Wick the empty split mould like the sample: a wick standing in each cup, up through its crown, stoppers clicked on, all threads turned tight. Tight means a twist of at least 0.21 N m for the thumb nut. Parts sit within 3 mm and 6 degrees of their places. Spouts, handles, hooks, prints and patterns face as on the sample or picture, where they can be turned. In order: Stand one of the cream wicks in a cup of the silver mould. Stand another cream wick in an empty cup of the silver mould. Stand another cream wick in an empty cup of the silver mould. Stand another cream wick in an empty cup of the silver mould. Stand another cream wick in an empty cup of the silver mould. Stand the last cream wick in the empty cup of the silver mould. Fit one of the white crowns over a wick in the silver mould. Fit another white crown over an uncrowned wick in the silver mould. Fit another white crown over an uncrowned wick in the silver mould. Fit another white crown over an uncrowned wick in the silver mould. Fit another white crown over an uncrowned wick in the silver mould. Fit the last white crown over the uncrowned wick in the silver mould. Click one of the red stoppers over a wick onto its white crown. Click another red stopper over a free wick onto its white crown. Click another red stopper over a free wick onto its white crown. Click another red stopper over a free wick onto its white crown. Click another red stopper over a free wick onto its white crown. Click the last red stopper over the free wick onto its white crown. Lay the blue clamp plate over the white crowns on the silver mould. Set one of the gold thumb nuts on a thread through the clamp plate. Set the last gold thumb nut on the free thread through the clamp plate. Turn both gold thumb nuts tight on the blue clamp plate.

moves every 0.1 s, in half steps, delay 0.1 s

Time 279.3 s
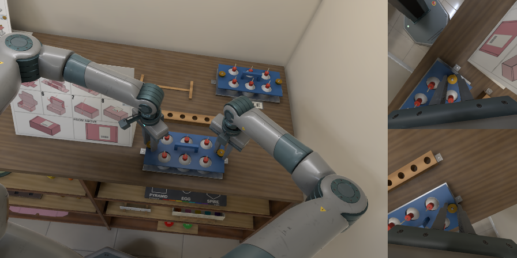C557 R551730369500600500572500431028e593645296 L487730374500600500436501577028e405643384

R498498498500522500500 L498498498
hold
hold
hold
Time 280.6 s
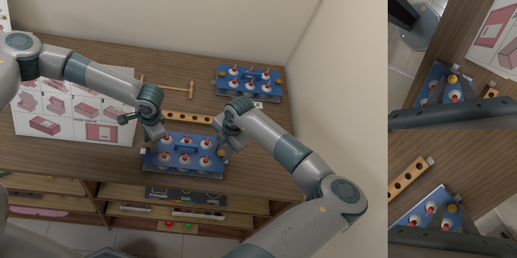C557 R551730369500600500563500422040e593645296 L488730374500600500448500585040e405642384

R495446497 L493452495
R495418495 L486434491500500500540
R493394485 L469416480500500500540
R489380476500500498540e505468495 L453404469500500500540e458438506
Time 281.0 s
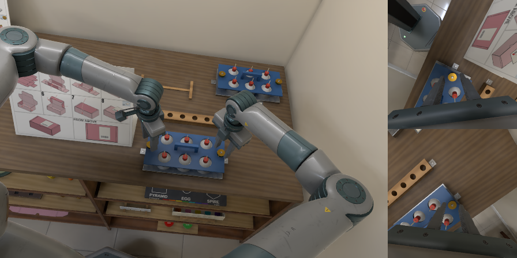C557 R551719368500600500563500422040e594640295 L486721373500600500448500585078e403637385

R484378458500500498540e513440481 L439398459500500500512e446432505
R479382445500500500529 L429396453
R480396439 L423400450
R478412439 L422404448
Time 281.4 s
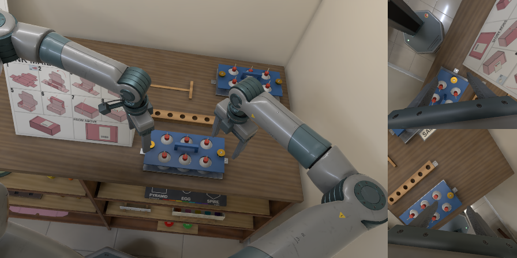C557 R549703362500600501563500422090e596634292 L478707367501600501448500585090e396629385

R482442453 L425416452
R487466466 L434434456
R492486481 L451460467
L465486478
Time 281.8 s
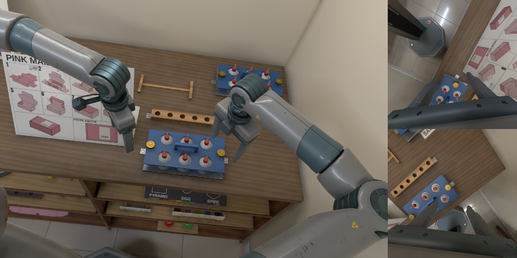C557 R547694355500600501563500422090e598628287 L466694359501600501448500585090e385619385

hold
hold
hold
hold
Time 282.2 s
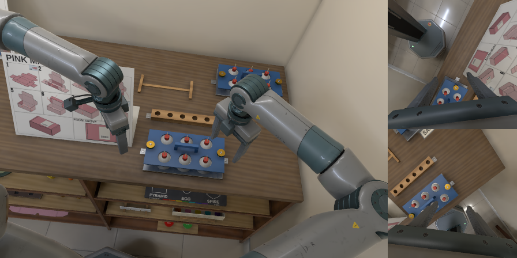C557 R547694355500600500563500422090e598628287 L464694358500600500448500585090e383619385

hold
hold
hold
hold
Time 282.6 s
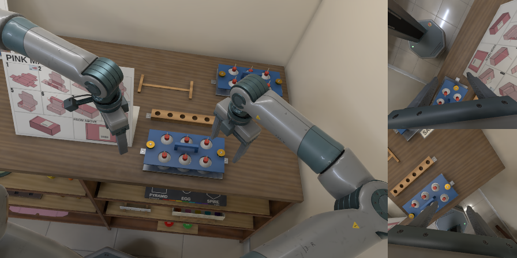C557 R546694355500600500563500422090e598628287 L464694358500600500448500585090e383619385

hold
hold
hold
hold
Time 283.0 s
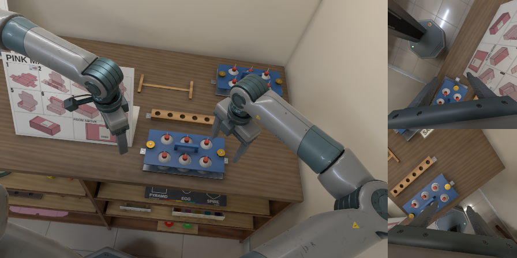C557 R546694355500600500563500422090e598628287 L464694358500600500448500585090e384619385

done
